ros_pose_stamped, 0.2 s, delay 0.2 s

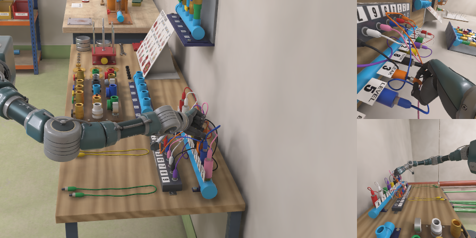R 754 -192 165, 86 0 -50, 1 100 1, 2, tips 17 35 107, 19 57 109, 6 45 63, -10 43 56, -22 42 50. Base. Camera 369 -1564 915, 18 88 -44, 98 -18 5
pose: {position: {x: 0.7540, y: -0.1922, z: 0.1647}, orientation: {x: 0.007, y: 0.867, z: 0.004, w: 0.498}}
gripper: {position: 0.0015}
thumb: {thumb_x: 0.0170, thumb_y: 0.0346, thumb_z: 0.1068}
index: {index_x: 0.0190, index_y: 0.0574, index_z: 0.1093}
middle: {middle_x: 0.0064, middle_y: 0.0449, middle_z: 0.0628}
ring: {ring_x: -0.0101, ring_y: 0.0430, ring_z: 0.0557}
little: {little_x: -0.0223, little_y: 0.0416, little_z: 0.0505}
base: {forward: 0.0000, left: 0.0000, turn_left: 0.000}

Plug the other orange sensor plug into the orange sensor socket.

pose: {position: {x: 0.7480, y: -0.1951, z: 0.1622}, orientation: {x: 0.007, y: 0.867, z: 0.004, w: 0.498}}
gripper: {position: 0.0000}
thumb: {thumb_x: 0.0190, thumb_y: 0.0506, thumb_z: 0.0978}
index: {index_x: 0.0213, index_y: 0.0404, index_z: 0.0983}
middle: {middle_x: 0.0064, middle_y: 0.0448, middle_z: 0.0629}
ring: {ring_x: -0.0103, ring_y: 0.0430, ring_z: 0.0554}
little: {little_x: -0.0220, little_y: 0.0415, little_z: 0.0507}
base: {forward: -0.0001, left: 0.0000, turn_left: 0.000}
